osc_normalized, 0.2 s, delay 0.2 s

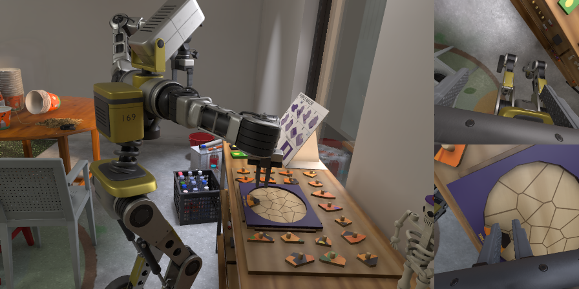R 283 -348 72, 0 0 -100, 72 -70 0, 18. L 287 184 310, 0 0 -100, 0 -100 0, 110. Base. Camera -435 -987 549, 59 73 -34, 79 -61 6

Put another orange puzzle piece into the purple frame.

[0.308, 0.043, 0.000, -0.004, -0.004, -0.425, 0.68, 0.000, 0.000, 0.000, 0.000, 0.000, 0.000, -1.00, 0.000, 0.000, 0.000]
